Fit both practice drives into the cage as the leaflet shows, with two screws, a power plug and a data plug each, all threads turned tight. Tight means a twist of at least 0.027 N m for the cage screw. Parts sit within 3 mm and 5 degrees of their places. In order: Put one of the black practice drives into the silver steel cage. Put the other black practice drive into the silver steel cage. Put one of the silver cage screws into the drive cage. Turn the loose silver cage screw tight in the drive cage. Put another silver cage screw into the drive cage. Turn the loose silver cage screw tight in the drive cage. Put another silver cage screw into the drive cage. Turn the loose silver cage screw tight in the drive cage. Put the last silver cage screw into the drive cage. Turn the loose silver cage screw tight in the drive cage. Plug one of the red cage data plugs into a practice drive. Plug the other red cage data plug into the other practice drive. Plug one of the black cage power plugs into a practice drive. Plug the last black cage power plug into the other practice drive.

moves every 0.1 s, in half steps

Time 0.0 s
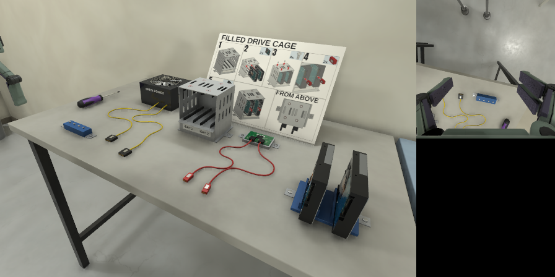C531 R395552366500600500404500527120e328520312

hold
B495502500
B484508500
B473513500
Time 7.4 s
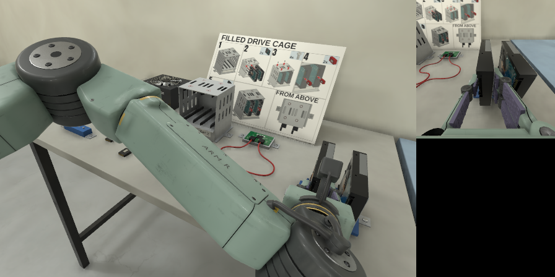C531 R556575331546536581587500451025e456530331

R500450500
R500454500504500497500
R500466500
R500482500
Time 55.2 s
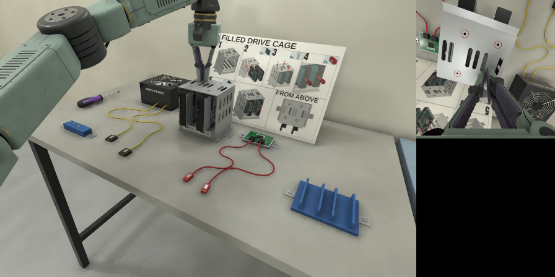C531 R501554433500600500405500531005e439522375

R496504503500582500500
R496504503500548500500
R499504502500518500500
hold
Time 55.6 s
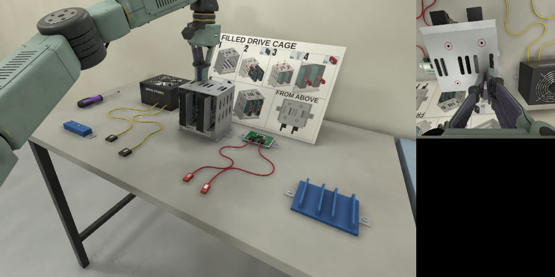C531 R501554433500600500418500558005e438522375

hold
R500504500500500500506
hold
hold
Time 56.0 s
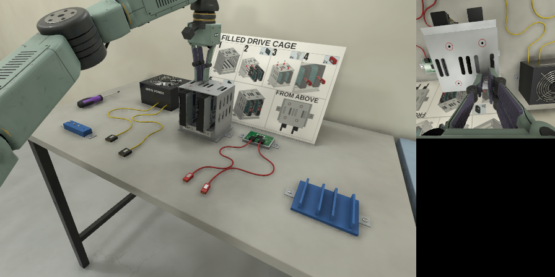C531 R501553433501600500419501558011e438522375

hold
R499506502499494502500
R499502502499468502500
R502500501500438500500
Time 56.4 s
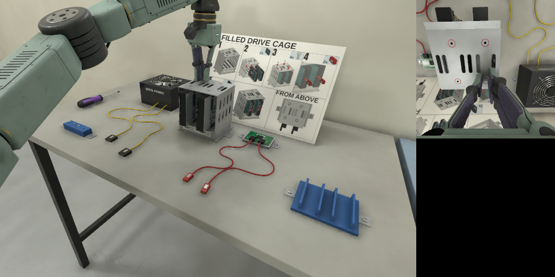C531 R501553433500600500411500546012e439522375

R504500500500410500500
R505500498500392500500
R507500499500382500500
R508500502500380500500
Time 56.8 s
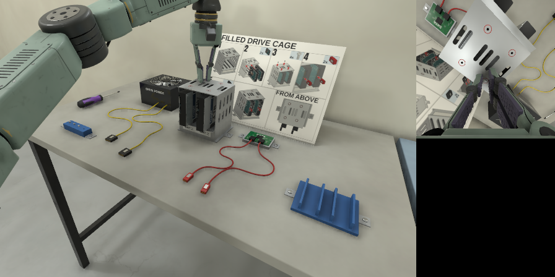C531 R502553433500600500404500470012e439521374

R507500504500382500500
R507500504500382500500
R504500505500382500500
R503500506500378500500
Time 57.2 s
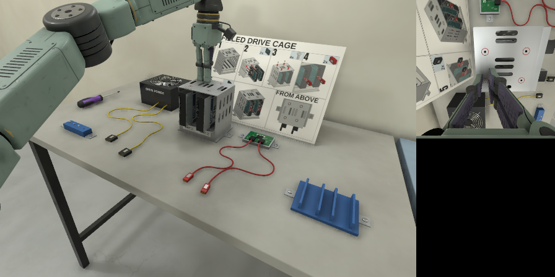C531 R503553434500600500459500409012e442520374

R501500507500380500500
R501500507500380500500
R501500507500382500500
R499500506500382500500
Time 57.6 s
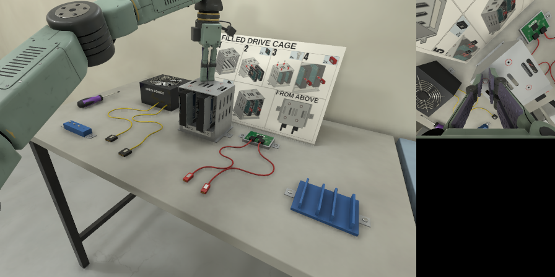C531 R504553435500600500541500409012e444520373

R496500507500380500500
R493500505500380500500
R494500503500380500500
R492500502500382500500
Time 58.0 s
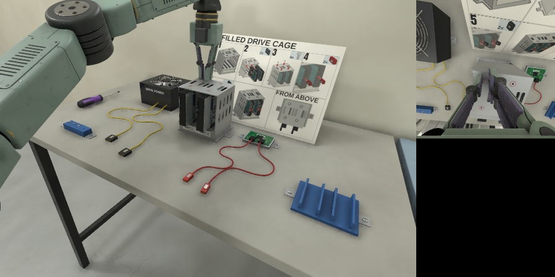C531 R502553436500600500596500472012e444519373

R492500502500382500500
R493500501500380500500
R495500497500382500500
R494500494499380502500
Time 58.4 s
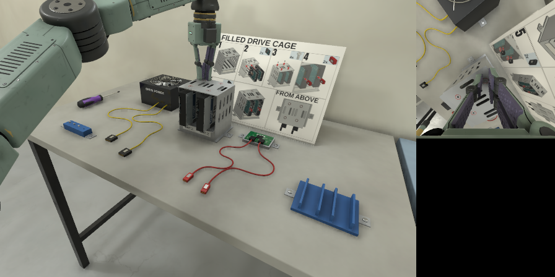C531 R501553436500600500584500554012e442517373

R494500494499380502500
R496500495500384500500
R498502495500398500500
R498506495500418500500
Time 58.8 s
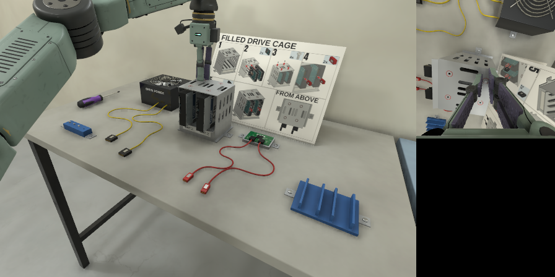C531 R500553435500600500523500597012e440516372

R502506496500452500500
R500506500500482500500
hold
hold
R502506501500502500495
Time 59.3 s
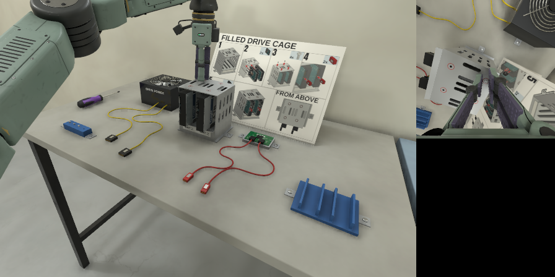C531 R500553435500600500509500600012e439515372

hold
hold
hold
R500504500500504500500
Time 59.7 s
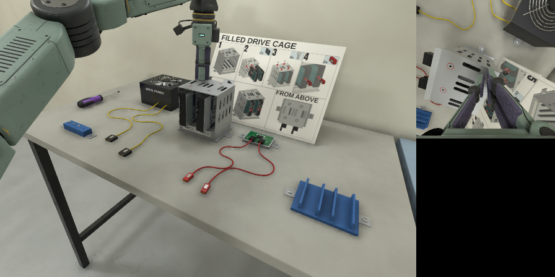C531 R500554435500600500509500600005e439515372

R501504503498530499497
R501504503498562499500
R502504505500592500500
R503504506500612500500
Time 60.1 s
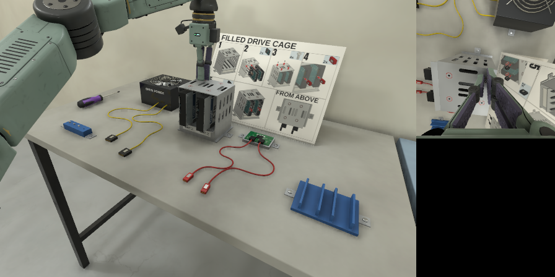C531 R500554435500600500544500590005e440516372

R504504505500620500500
R507504504500622500500
R505504503500624500500
R506504501500622500500
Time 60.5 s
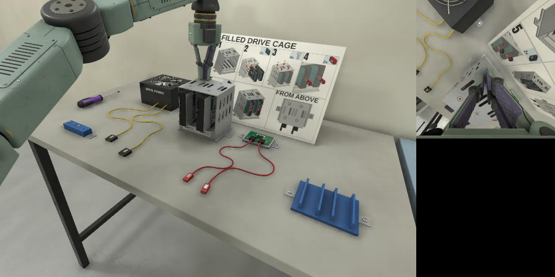C531 R501554436500600500596500526004e442518373

R507504499500622500500
R507504499500624500500
R506504497500624500500
R505504496500624500500
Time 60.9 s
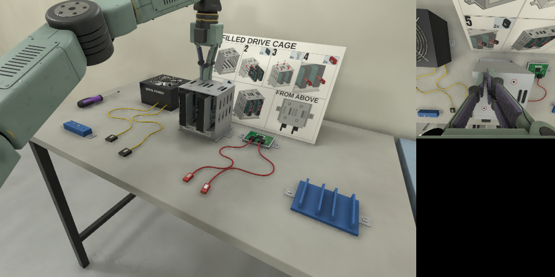C531 R503554436500600500583500445004e444519373

R503504495500624500500
R503504495500624500500
R501504494500622500500
R499504493500622500500
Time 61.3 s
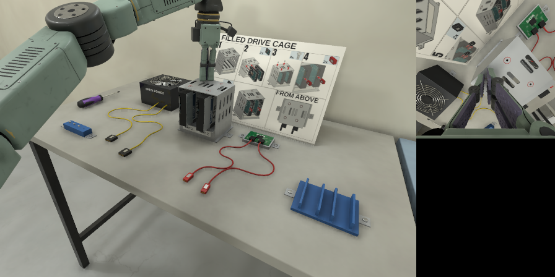C531 R504554435500600500513500401004e443520373

R498504495500624500500
R497504494500622500500
R496504495500622500500
R493504496499622502500
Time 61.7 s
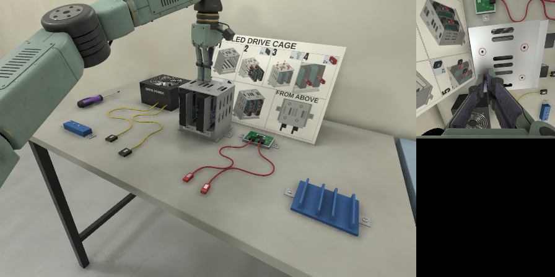C531 R503554434500600500434501425004e441521374

R493504496499622502500
R494504499500620500500
R493504501500622500500
R493504501500620500500
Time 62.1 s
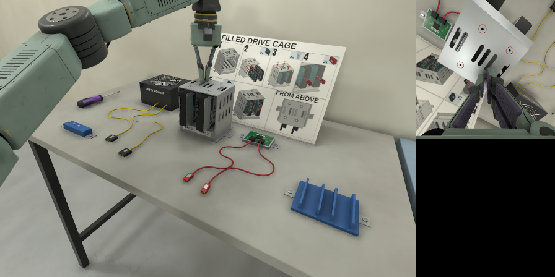C531 R502554433500600500400500501004e439522375

R494504503500604500500
R496504503500582500500
R496504503500550500500
R499504502
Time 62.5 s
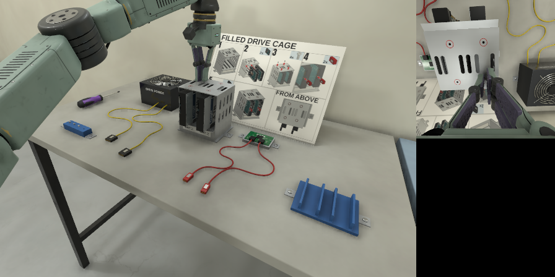C531 R501554433500600500417500556004e439522375

hold
R500504500500502500500
hold
R499504502500502500506
